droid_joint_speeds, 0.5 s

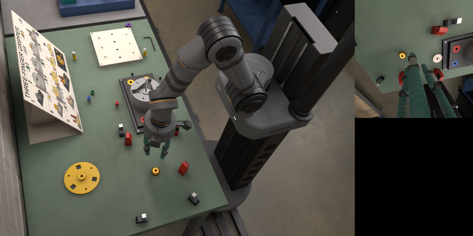R joints -48 50 25 134 -7 26 -37, 434 106 89, -1 -1 -100, 49 -87 0, 46. Torso joints 804. Base. Camera 679 626 1138, -28 -49 -82, -93 33 12

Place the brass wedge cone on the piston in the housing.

[-0.14, -0.06, 0.41, -0.12, 0.09, -0.34, 0.28, 0.64, 0.000, 0.000, 0.000, 0.000]
